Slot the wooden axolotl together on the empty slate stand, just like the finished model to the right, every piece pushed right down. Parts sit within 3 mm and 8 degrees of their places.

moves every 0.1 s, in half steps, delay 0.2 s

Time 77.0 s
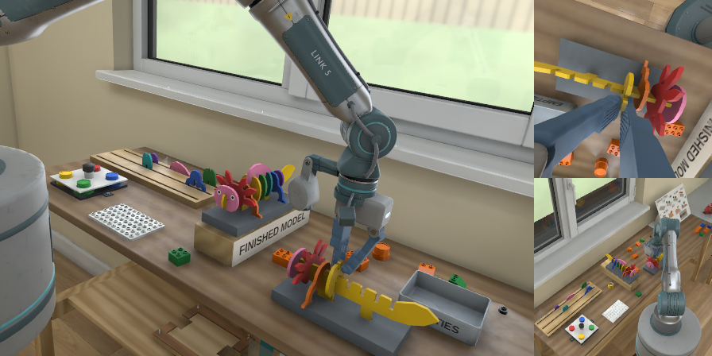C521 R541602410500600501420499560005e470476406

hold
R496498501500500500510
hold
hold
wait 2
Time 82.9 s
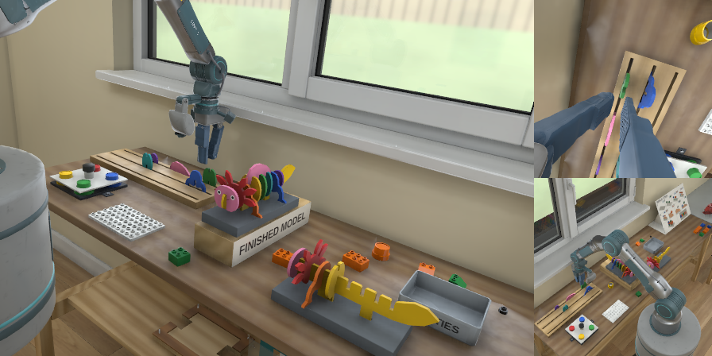C521 R464600533500600500440500420016e426470474

R500550500
R500546500
R500528500
hold
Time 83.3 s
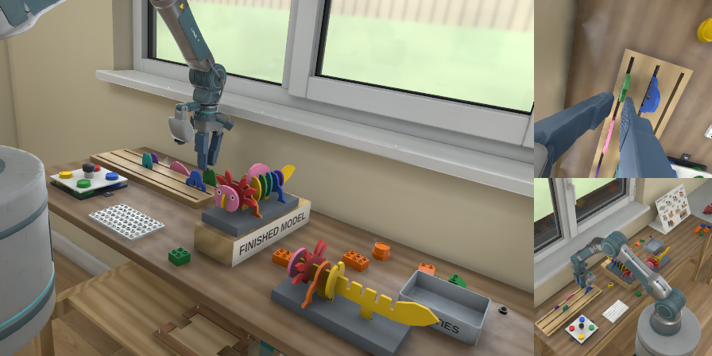C521 R464608533500600500440500420016e428476477

R500500497
hold
hold
R499498498500502500484
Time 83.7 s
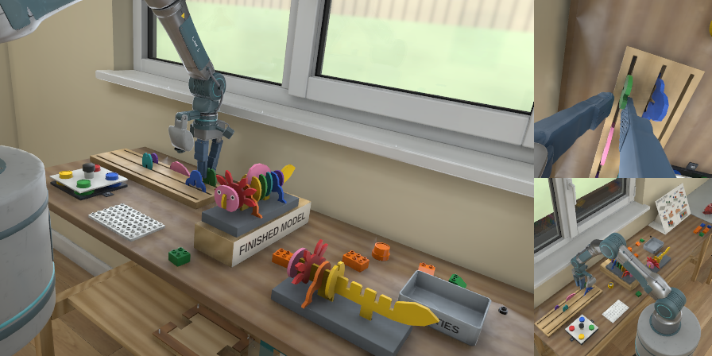C521 R464610533500600500440500420016e428477478

hold
hold
hold
hold
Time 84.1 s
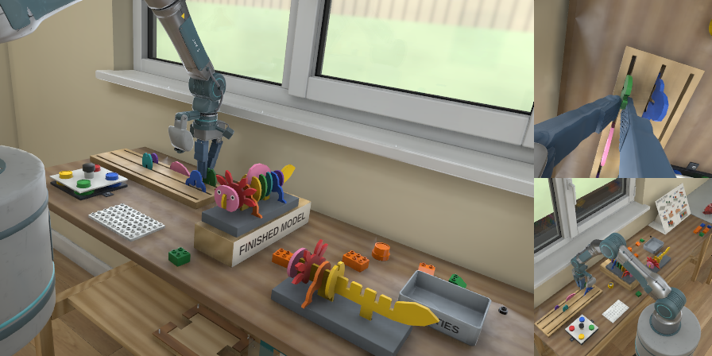C521 R464610533500600500439500420005e428477478

hold
R500482497
R500464497
R500432497
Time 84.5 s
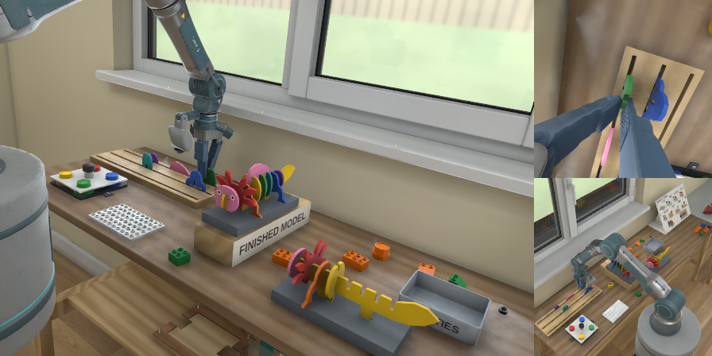C521 R464608533500600500439500420005e428477477

R500410497
R506394488500510500500
R514394475498522501500
R525400460498528501500
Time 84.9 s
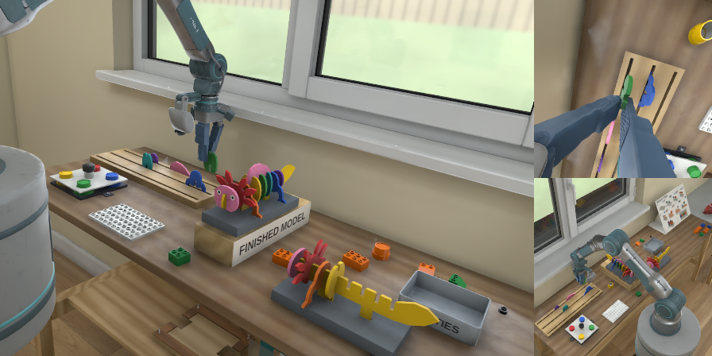C521 R465592533500600501437501422005e425466472

R532410448498528501500
R542420437500528500500
R547428429500530500500
R550438422500530500500
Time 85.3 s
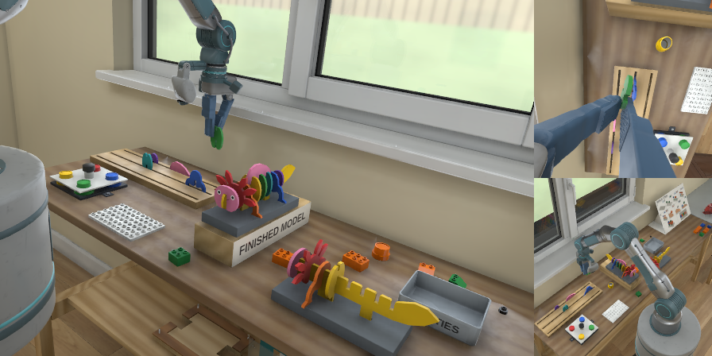C521 R471573523500600501423500437005e424454461

R551446418497528500500
R554454414497528501500
R556462412498528499500
R558470411500528500500
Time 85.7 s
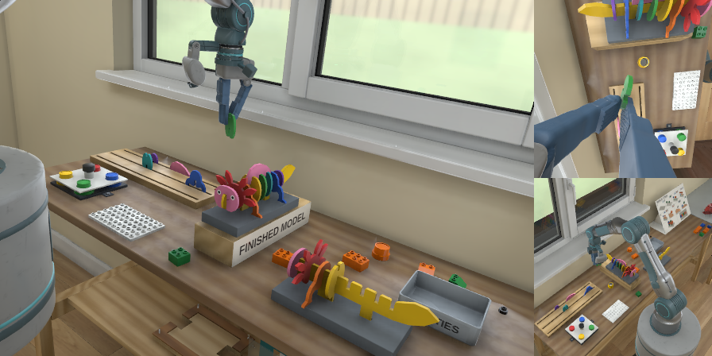C521 R484561504499600501410500457005e426446449

R557476409498528499500
R558482407498528499500
R558488408498528499500
R559492408500528500500
